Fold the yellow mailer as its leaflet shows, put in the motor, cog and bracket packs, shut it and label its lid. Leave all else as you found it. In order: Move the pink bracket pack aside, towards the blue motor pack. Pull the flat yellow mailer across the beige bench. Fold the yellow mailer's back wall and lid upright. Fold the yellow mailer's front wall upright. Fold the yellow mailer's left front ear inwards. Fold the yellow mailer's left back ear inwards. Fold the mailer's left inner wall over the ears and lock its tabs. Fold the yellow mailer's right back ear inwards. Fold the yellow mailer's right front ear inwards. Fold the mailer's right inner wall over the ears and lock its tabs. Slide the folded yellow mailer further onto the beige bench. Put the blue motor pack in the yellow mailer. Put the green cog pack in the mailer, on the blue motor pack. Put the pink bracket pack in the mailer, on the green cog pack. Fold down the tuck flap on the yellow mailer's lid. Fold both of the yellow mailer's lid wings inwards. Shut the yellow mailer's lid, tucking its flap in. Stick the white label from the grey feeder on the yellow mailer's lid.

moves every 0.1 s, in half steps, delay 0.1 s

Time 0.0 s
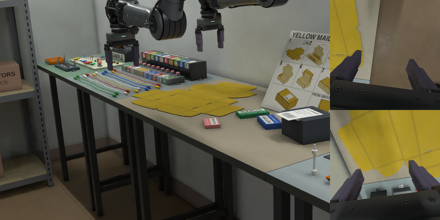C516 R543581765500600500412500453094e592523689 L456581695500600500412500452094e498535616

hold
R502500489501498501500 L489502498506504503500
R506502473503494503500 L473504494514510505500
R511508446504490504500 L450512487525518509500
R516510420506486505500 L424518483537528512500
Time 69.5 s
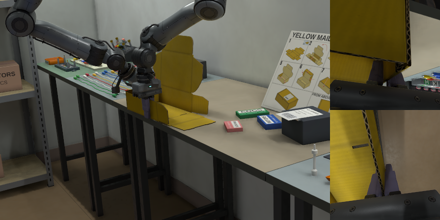C516 R477624677501600501416502446007e532523639 L476617726552579533446500584013e372530684

L501504497500492500493
hold
hold
L502504496502496499500
L502504496502498499500
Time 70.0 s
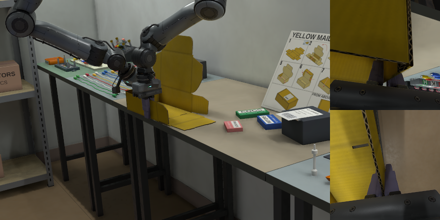C516 R477624677501600501416502446007e532523638 L476618726551579534445500583012e372531684

L502504496500500500500
hold
hold
L502504496500498500500
hold
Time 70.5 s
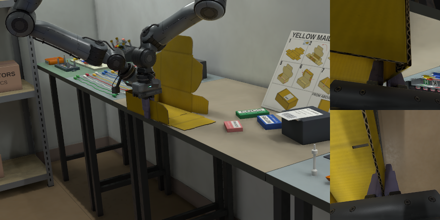C516 R477624677501600501416502446007e532523638 L476618726551579533446500584012e372530684

hold
L502506496500498500508
L502510496
L502516496
L502522496
L502526496500498500508
L500528496
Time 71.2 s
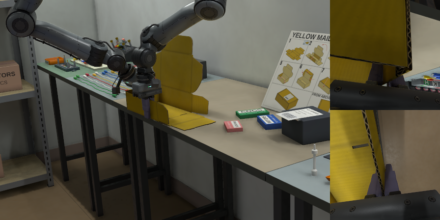C516 R477624677501600501416502446007e533523638 L477618726552579533446500584014e372531684

L500526496
L500526496
L501528495
L502528496
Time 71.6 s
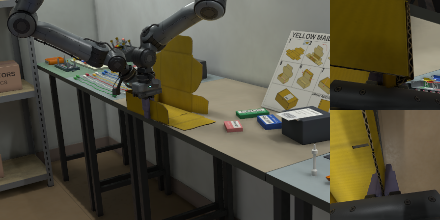C516 R477624677501600501416502446007e533523638 L476620726550580533446500584014e373531684

L502528496
L502528496
L502528496
L502528496
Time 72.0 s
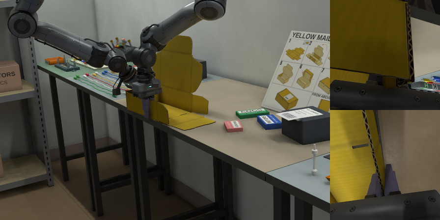C516 R477624677501600501416502446007e533523638 L476620726550581533445500584014e374532684

hold
hold
hold
hold
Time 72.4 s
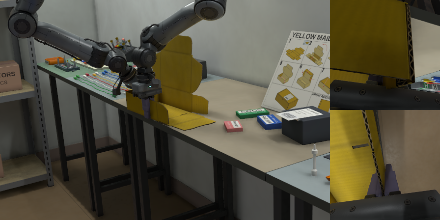C516 R477624677501600501416502446007e533523638 L476620726549581533445500584014e374532684

hold
hold
hold
hold
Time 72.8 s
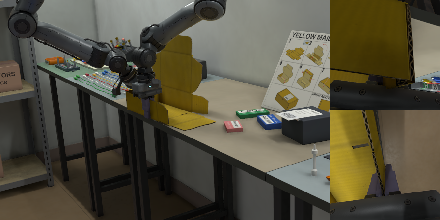C516 R477624677501600501416502446007e533523638 L476621726549581532445500584014e374532684

L502528496
hold
hold
L502528496
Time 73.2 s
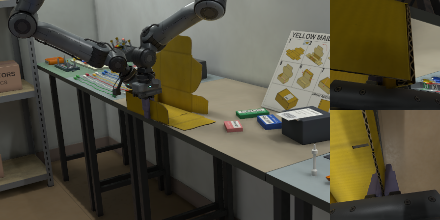C516 R477624677501600501416502446007e533523638 L476621726549581532445500584014e374532684

hold
hold
hold
hold
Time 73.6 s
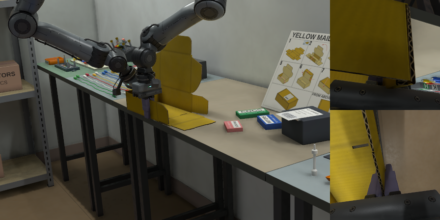C516 R477624677501600501416502446007e533523638 L476621726549581532445500584014e374532684

R501500497500500500500
hold
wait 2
R502500496500500500500
hold
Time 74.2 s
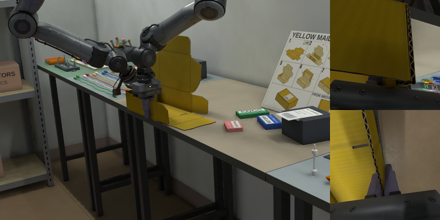C516 R477624677502600501415502447007e533523638 L476621726549581532445500584014e374532684

hold
hold
R498502497498498501523 L502526496503500494490
R495502496499496503500 L502522496
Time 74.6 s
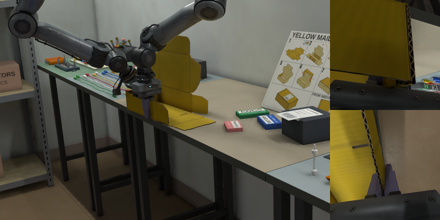C516 R477624677502600501415502447007e533523638 L476621726549581532445499584014e374532684

R495500496 L502516496502500496500
R498498497498498501500 L502508496
L502502496501500497500
R502496499 L502498496502500499500
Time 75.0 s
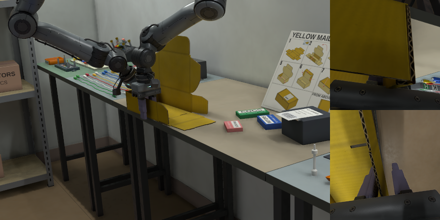C516 R476624677501600501416501445030e532523639 L476621725549581532445500584013e374532684

R502482499 L500498500
R500462500 L498498501500500500500
R502436499
R506418494e528476512 L500500500
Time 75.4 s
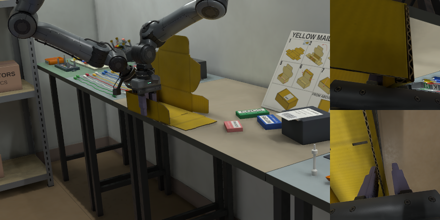C516 R476619676501600501416501445030e534522639 L476620725549581532445500584013e374532684

R518420480e544458520 L500502493500502500500
R533436462e559442521 L500502488
R554460438e573436511 L501500481500504500500
R568480421e580438495 L502500476500506500500
